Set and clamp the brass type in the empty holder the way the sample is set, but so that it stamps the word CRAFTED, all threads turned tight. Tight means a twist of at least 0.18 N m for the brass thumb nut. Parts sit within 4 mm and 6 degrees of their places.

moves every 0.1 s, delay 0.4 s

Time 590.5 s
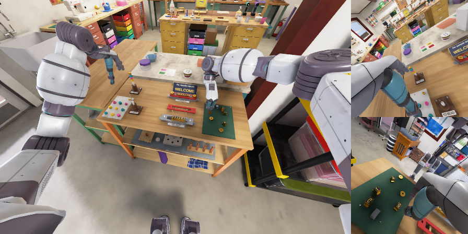C553 R560647382501600500480500402010t521537653i523579655m509554593e608554320 L418601404501600500493500400119t521513652i530370654m506370654e379615293

hold
hold
R499505499500501500500
R499510499
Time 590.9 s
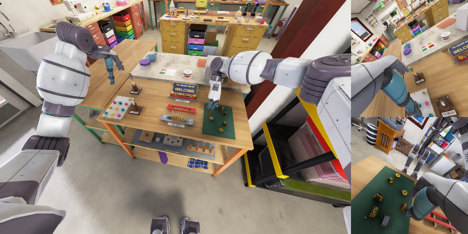C553 R563649383500600500465500406010t521537653i523579655m509554593e612556319 L418601404501600500493500400119t521513652i530370654m506370654e379615293

R499513499500501500500
R500512500
R500510500
R500508500
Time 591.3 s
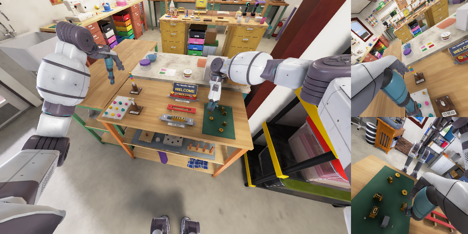C553 R563650383500600500464500407010t521537653i523579655m509554593e612556318 L418601404501600500493500400119t521513652i530370654m506370654e380615294

hold
hold
hold
hold
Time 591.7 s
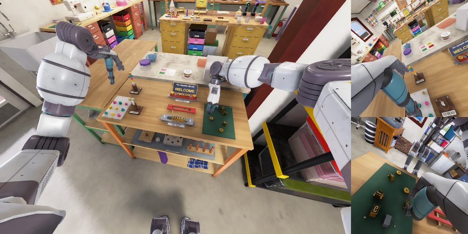C553 R563655383500600500464500407010t521537653i523579655m509554593e611559318 L418601404501600500493500400119t521513652i530370654m506370654e379615293

R500501500i500498500
Rt500503500i500495500
R500502500
Rt500503500i501495500
Rt500501500i500498499
R499498500t501505499i501493498m500500498
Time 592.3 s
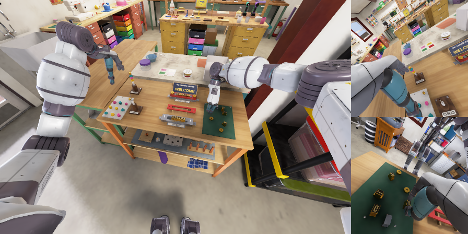C553 R563656383500600500464500407009t521537653i524578655m509554593e611559319 L418601404501600500493500400119t521513652i530370654m506370654e380615293

R500488500t501511497i502489496m500499496
R499478500500498500500t501513496i502487496
R491473499500488500500t501514496i502487496m500500496
R481475496500474500500m500500496
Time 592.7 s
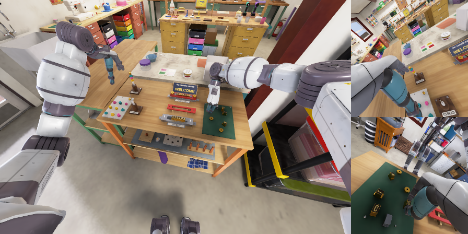C553 R563656383500600500464500407006t521538653i524575655m509554593e611560319 L418601404501600500493500400119t521513652i530370654m506370654e380615293

R471483494501461499500m500500496
R464491493501452499500m500500496e466483517
R462497492501449500500e465484517
R462498493501448500500t502513497m500500496e468484513
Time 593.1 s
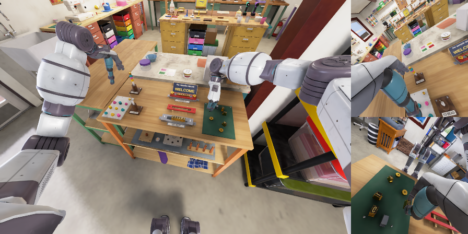C553 R561649383500600500470500405003t521540653i524574654m509554588e611555319 L418601404501600500493500400119t521513652i530370654m506370654e379615294

R463500492501448500500e471485511
R464499492501448500500m500501497e475483509
R463500491500448501500e480484506
R463499492500449501500e484483504
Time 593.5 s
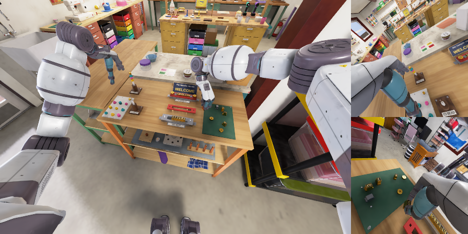C553 R548644380499600502534502406004t521540653i524574655m509554583e600549325 L418601404501600500493500400119t521513652i530370654m506370654e380614293

R463499493501449502500m500501499e486481503
R464501492500449502500
R464500492500449502500
R464500493500449502500
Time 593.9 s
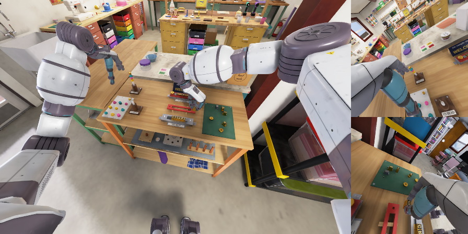C553 R532644377497600501590503457004t521540653i524574655m509555580e589542329 L418601404501600500493500400119t521513652i530370654m506370654e380615293

R463501493500449502500
R464501493500450502500e502485498
R468502494499456502500e503489498
R474504495499464502500e505494498
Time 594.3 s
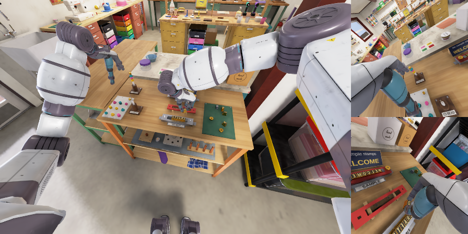C553 R516644374496600497595505531004t521540653i524574655m509556579e584535330 L418601404501600500493500400119t521513652i530370654m506370654e380615294

R482507497499475502500e506499498
R489509498499484502500e504503499
R495507499500492502500e502503500
hold
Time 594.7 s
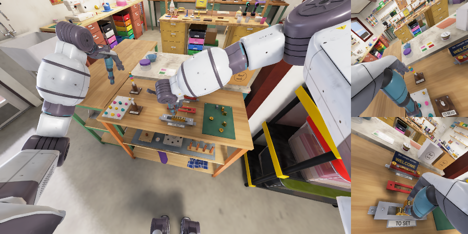C553 R501645371499600493551506586004t521540653i524574655m509556579e583529329 L418601404501600500493500400119t521513652i530370654m506370654e380615293

hold
hold
R500500500
R499503500499502501500
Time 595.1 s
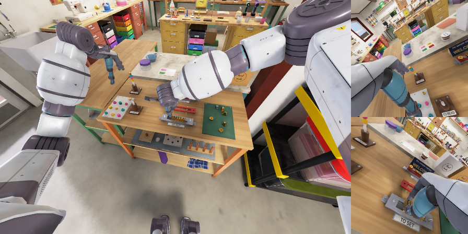C553 R496648370500600492525508596004t521540653i524574655m509556579e584529329 L418601404501600500493500400119t521513652i530370654m506370654e379615293

R499504501499504502500t503513496i502488496
R499506501500504502500
R499505501500503501500
R500505501
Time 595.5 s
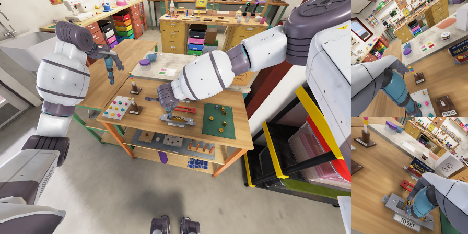C553 R496648370499600493525508596004t521540653i524574655m509556579e584529329 L418601404501600500493500400119t521513652i530370654m506370654e379614294

R500505501
R500505500
R500504500
R500502500
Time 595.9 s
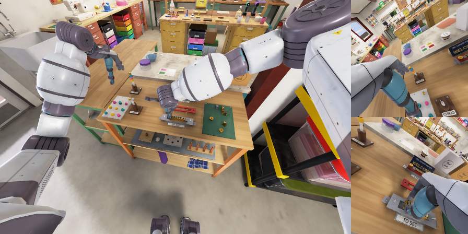C553 R495650370496600492530509595004t522540653i524574655m509556579e584532329 L418601404501600500493500400119t521513652i530370654m506370654e379614293

R500502500
hold
R500501500501500500500
R500502500502500499500
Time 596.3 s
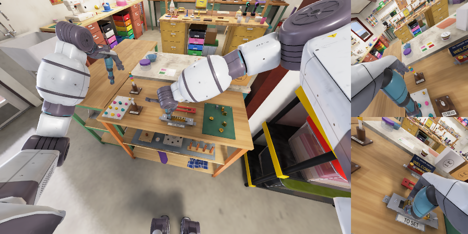C553 R495652370496600492530509595004t522540653i524574655m509556579e584533330 L418601404501600500493500400119t521513652i530370654m506370654e379614293

R500504499504500499500
R500505497506500499500
R500506497506500499500
R500504498505500499500
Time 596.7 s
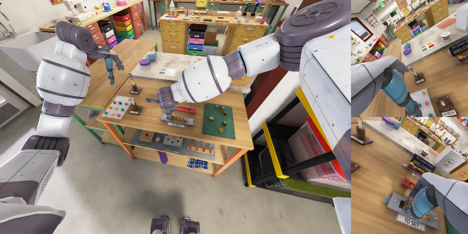C553 R495653370496600493530508595004t522540653i524574655m509556579e583534330 L418601404501600500493500400119t521513652i530370654m506370654e379614293

R500502499503500499500
hold
hold
hold
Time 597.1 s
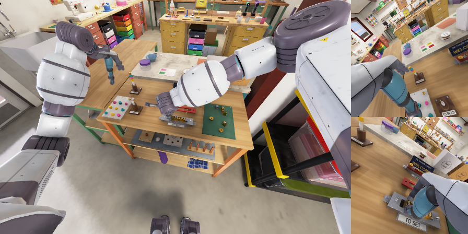C553 R495654370498600499530501595005t522540653i524574654m509556579e582535330 L418601404501600500493500400119t521513652i530370654m506370654e379614293

R501501500t502511497i501490497
Rt501505499i501496499
Rt500499500i501500500
R500499500i500501500
Rt500499500
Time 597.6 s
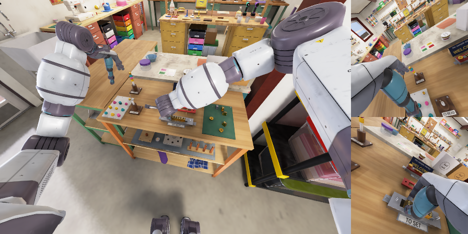C553 R495655369499600502530499595005t522540653i524574654m509556579e581536331 L418601404501600500493500400119t521513652i530370654m506370654e379614293

R500498500i499501500
R500496500t500499500
R500493500i500501500
R503487501
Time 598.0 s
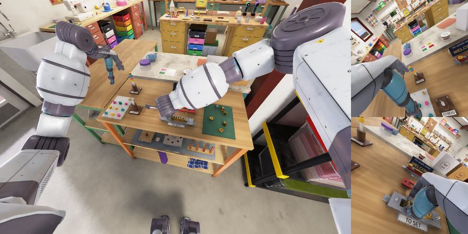C553 R495655369499600502530499595007t522538653i524575655m509556579e581536331 L418601404501600500493500400119t521513652i530370654m506370654e379614293

R508481502i500502500m500499503
R521481507i499503500m500498505
R534486511500499500500m500499509e529483489
R548492515499498500500m500501506
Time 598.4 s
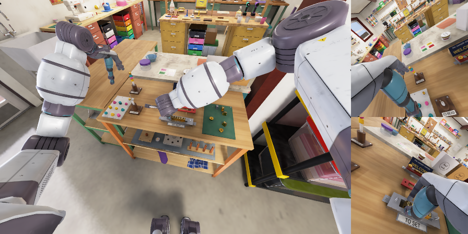C553 R495653369499600502530499595009t521537653i524576655m509556579e582534330 L418601404501600500493500400119t521513652i530370654m506370654e380615293

R555497517499498500500m500500504e551501480
R558500518m500500503e556512477
R558501518500499500500m500500503e553511475
R558500518500498500500m500500503e552515472
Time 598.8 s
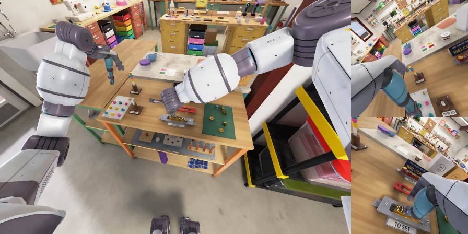C553 R506646373499600502529498596009t521537653i523579655m509554586e594527325 L418601404501600500493500400119t521513652i530370654m506370654e380615293

R557499519500498499500m500500503e548511471
R558501518e541511472
R558500519500499500500e540513470
R558501518499498500500e537510470
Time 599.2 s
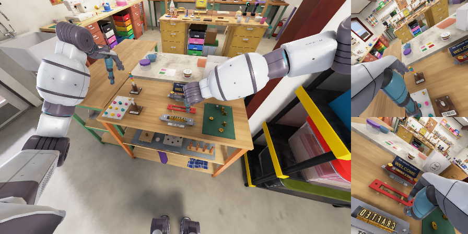C553 R528646379499600501528499596010t521537653i523579655m509554590e612530318 L418601404501600500493500400119t521513652i530370654m506370654e379615293

R557501517e529504474
R549501516500499500500e523504478
R539504513e519513481
R526508508500499500500e513515487
